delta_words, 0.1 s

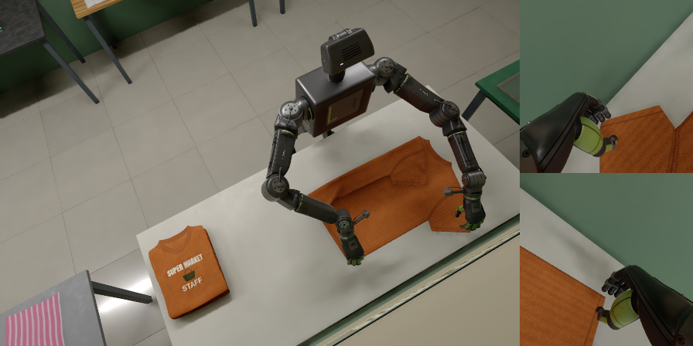R 236 1420 313, -1 100 1, 42 1 -91, 31, tips 15 25 123, 21 70 125, 4 72 125, -12 72 121, -28 75 109. L 705 1421 438, -1 100 0, -22 0 98, 34, tips 15 -22 124, 21 -71 125, 4 -72 125, -13 -73 121, -28 -75 109. Base. Camera 1479, -10 89 45, 99 12 0

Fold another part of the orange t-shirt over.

R left 1 down 12 away 2 ccw 1 open 5t500496501i500503501m500501501r500500500l500500500 L left 1 down 12 near 1 tipaway 0 open 2t500501501i500498500m500499500r500500500l500500500 B500500500
